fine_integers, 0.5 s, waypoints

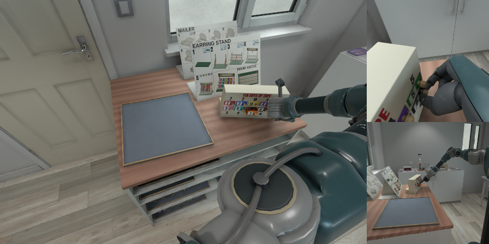R 113 -782 888, 39 -52 -77, -80 -60 0, 0, tips 15 37 124, 16 58 124, 6 45 64, -10 41 57, -22 40 51. Base. Head -50 48. Camera 100 -67 1426, 43 -51 -74, -77 -64 0
11292,-78202,88811,24106,-12009,8772,0,1494,3676,12375,1590,5816,12445,648,4460,6368,-1007,4103,5688,-2158,4049,5146,0,0,0,-8720,8330

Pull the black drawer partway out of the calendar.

11048,-77866,88675,24102,-12010,8774,59,1673,5032,11924,1789,4623,11998,645,4496,6325,-1024,4317,5576,-2162,4157,5041,7,-9,1,-8715,8331
